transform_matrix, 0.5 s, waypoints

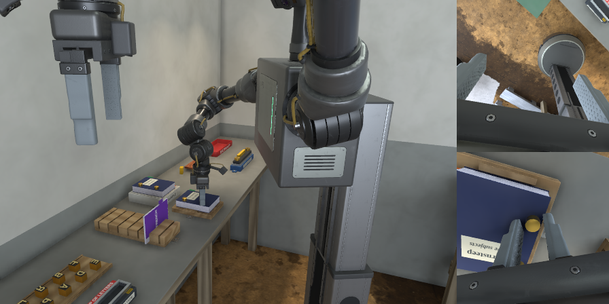R 300 -353 64, 0 0 -100, -5 100 0, 27. L 426 444 573, 0 0 -100, 0 -100 0, 110. Base. Camera 307 857 668, -8 -95 -31, -100 8 2
right matrix: -0.999 -0.048 -0.001 0.300 -0.048 0.999 0.000 -0.353 0.001 0.000 -1.000 0.064; gripper: 0.027
left matrix: 1.000 0.000 0.000 0.426 0.000 -1.000 0.000 0.444 0.000 0.000 -1.000 0.573; gripper: 0.110
base: 0.000 0.000 0.000

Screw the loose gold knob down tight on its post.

right matrix: -0.476 -0.879 -0.001 0.300 -0.879 0.476 -0.003 -0.353 0.003 -0.001 -1.000 0.064
left matrix: 1.000 0.001 0.000 0.426 0.001 -1.000 0.000 0.444 0.000 0.000 -1.000 0.573
